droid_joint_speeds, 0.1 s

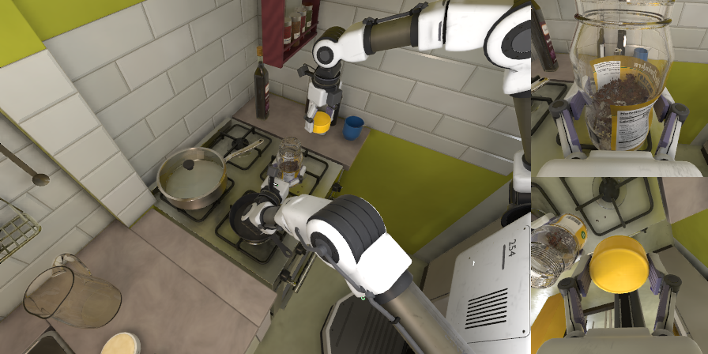R joints 147 -2 80 -1 -67 -156, 605 -242 293, -1 -4 -100, -39 -92 4, 65. L joints 112 -21 74 113 -80 36, 640 -143 175, 8 -100 -2, -100 -8 0, 76. Torso joints 653. Camera 424 315 773, 34 -50 -80, -84 -54 -2

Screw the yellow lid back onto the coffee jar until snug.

[-0.11, -0.35, -0.59, 0.34, -0.46, -0.38, 0.42, 0.00, 0.00, 0.00, 0.00, 0.00, 0.00, 0.31, 0.000]
